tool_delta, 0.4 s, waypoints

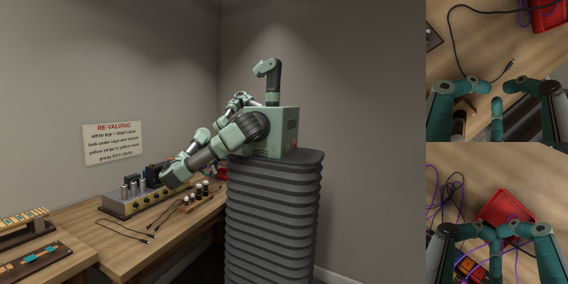R 93 364 1399, 21 94 27, -57 34 -75, 2, tips 0 -10 126, 9 2 131, -9 1 132. L -3 391 1187, 20 94 27, 55 -34 76, 20, tips 0 18 133, 15 -9 133, -16 -9 132. Base. Camera 482, 0 17 98, 100 -1 0

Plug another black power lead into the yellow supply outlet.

R502472508501500500498t500502500i485495488m515495488 L497499517500500500501i500500500m500500500 B500500500
